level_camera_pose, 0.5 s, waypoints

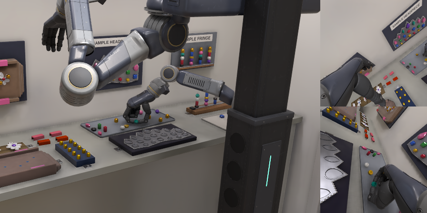R -61 606 1614, -5 100 -1, -99 -5 -11, 5, tips 18 32 106, 18 60 108, 6 44 70, -10 40 63, -21 39 57. L -285 285 1377, 0 100 0, 57 0 -82, 96, tips 15 12 123, 21 -106 124, 4 -106 125, -13 -107 122, -28 -104 102. Base. Camera 1434, 2 31 95, 100 -6 0
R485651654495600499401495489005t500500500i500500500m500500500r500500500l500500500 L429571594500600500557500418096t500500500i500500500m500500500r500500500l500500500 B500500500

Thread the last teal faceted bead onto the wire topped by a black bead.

R501636667495600500400495499000t500503499i501496499m500500495r500500496l500501496
